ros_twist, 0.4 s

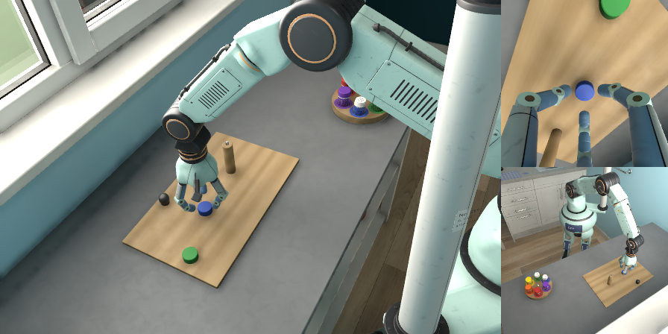R 382 442 52, 0 1 -100, 66 75 1, 46, tips 0 -31 147, 27 15 147, -27 15 146. Base. Camera -308 482 854, 68 -16 -72, -29 -96 -6

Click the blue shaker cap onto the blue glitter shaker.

twist: {linear: {x: 0.001, y: 0.000, z: -0.060}, angular: {x: 0.00, y: 0.00, z: 0.00}}
gripper: {position: 0.046}
thumb: {thumb_x: 0.000, thumb_y: 0.000, thumb_z: 0.000}
index: {index_x: 0.000, index_y: 0.000, index_z: 0.000}
middle: {middle_x: 0.000, middle_y: 0.000, middle_z: 0.000}
cmd_vel: {linear: {x: 0.000, y: 0.000}, angular: {z: 0.000}}
